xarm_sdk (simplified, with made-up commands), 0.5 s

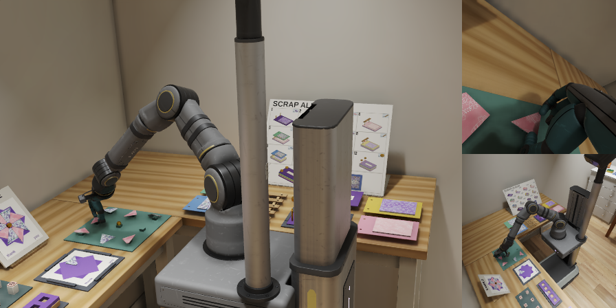R 575 -152 6, 0 0 -100, 82 -57 0, 18, tips 14 17 90, 14 59 92, 5 37 62. Base. Camera -411 1058 734, 38 -86 -34, -92 -39 -5
arm.set_servo_cartesian([575.4, -152.3, 6.3, 179.8, 0.2, 55.1])
arm.set_gripper_position(191)
arm.move_thumb(13.8, 16.9, 90.5)
arm.move_index(14.0, 58.7, 91.5)
arm.move_middle(5.2, 36.6, 62.3)
base.move(0.0, 0.0, 0.0)

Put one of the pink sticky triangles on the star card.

arm.set_servo_cartesian([567.4, -138.2, 26.3, 179.8, 0.2, 65.6])
arm.set_gripper_position(26)
arm.move_thumb(14.1, 21.0, 89.8)
arm.move_index(15.2, 53.6, 90.4)
arm.move_middle(5.2, 36.6, 57.6)
base.move(0.1, 0.0, 0.0)
